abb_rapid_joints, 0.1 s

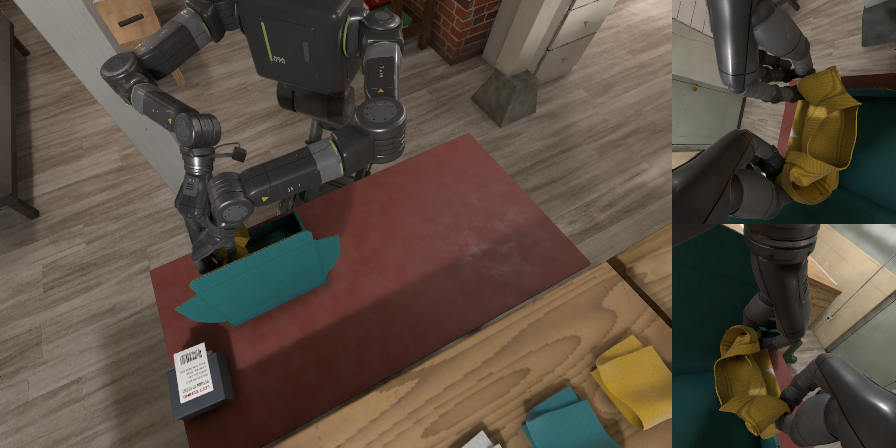R joints 85 20 -83 95 47 -79 74, 543 9 232, 6 7 -100, 100 7 7, 1, tips 9 40 124, 17 55 125, 4 57 127, -12 44 119, -27 50 109. L joints 97 23 -97 67 95 -59 -38, 622 102 232, 26 31 -91, -27 93 24, 1, tips 17 -44 124, 21 -60 125, 4 -58 126, -12 -53 121, -28 -55 110. Torso joints 341. Base. Camera 772 465 932, -42 -23 -88, -40 92 -5
T_ROB_R: MoveAbsJ [85.0,19.6,-83.2,95.0,47.3,-78.7,74.1], vmax, fine, tool0;
T_ROB_R: g_MoveTo 0.9;
T_ROB_R: Set_thumb [8.7,40.2,124.0];
T_ROB_R: Set_index [17.1,54.8,125.4];
T_ROB_R: Set_middle [4.4,57.3,126.6];
T_ROB_R: Set_ring [-11.5,44.0,119.3];
T_ROB_R: Set_little [-27.4,49.7,109.3];
T_ROB_L: MoveAbsJ [96.6,23.4,-97.2,67.3,94.7,-58.5,-38.3], vmax, fine, tool0;
T_ROB_L: g_MoveTo 0.9;
T_ROB_L: Set_thumb [17.1,-43.6,124.0];
T_ROB_L: Set_index [21.4,-60.5,125.4];
T_ROB_L: Set_middle [4.4,-58.5,125.8];
T_ROB_L: Set_ring [-12.4,-52.8,121.5];
T_ROB_L: Set_little [-28.0,-54.5,109.5];
Set_torso [341.3];
Set_base [0.0,0.0,0.0];

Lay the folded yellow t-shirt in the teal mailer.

T_ROB_R: MoveAbsJ [84.6,18.4,-83.8,94.7,47.1,-80.2,74.9], vmax, fine, tool0;
T_ROB_R: g_MoveTo 0.0;
T_ROB_R: Set_thumb [20.1,75.4,105.2];
T_ROB_R: Set_index [19.8,35.9,117.4];
T_ROB_R: Set_middle [4.8,43.9,120.0];
T_ROB_R: Set_ring [-11.5,43.9,119.2];
T_ROB_R: Set_little [-27.3,49.6,109.3];
T_ROB_L: MoveAbsJ [96.0,24.3,-97.5,68.8,93.9,-57.9,-37.7], vmax, fine, tool0;
T_ROB_L: g_MoveTo 0.0;
T_ROB_L: Set_thumb [19.7,-75.8,106.1];
T_ROB_L: Set_index [20.4,-41.1,117.2];
T_ROB_L: Set_middle [4.5,-47.8,120.2];
T_ROB_L: Set_ring [-12.0,-53.0,121.4];
T_ROB_L: Set_little [-27.9,-54.6,109.5];
